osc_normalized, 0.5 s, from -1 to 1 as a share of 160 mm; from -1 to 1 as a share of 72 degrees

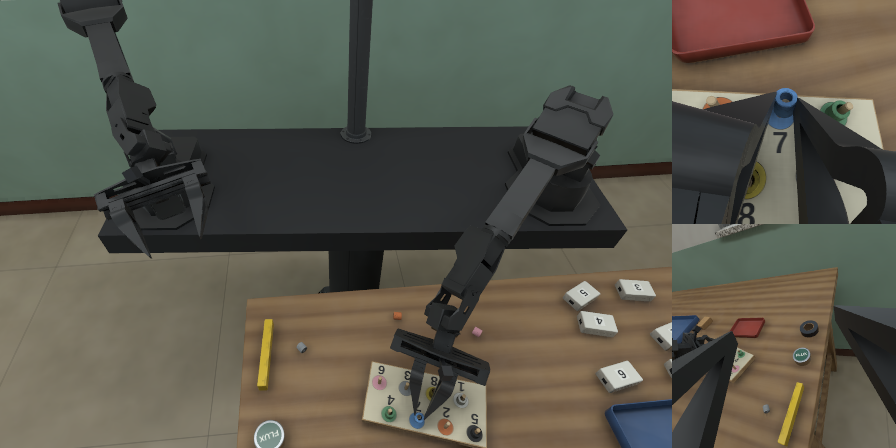R 430 -285 1107, 85 43 -29, 44 -90 -6, 66. L 566 69 851, 64 -29 -71, -41 -91 -1, 13. Camera 791 -69 1525, -68 1 -73, 1 100 0

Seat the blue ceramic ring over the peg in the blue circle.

[0.000, 0.000, 0.000, 0.000, 0.000, 0.000, -1.00, -0.019, 0.005, -0.002, 0.005, 0.014, 0.003, 0.90]
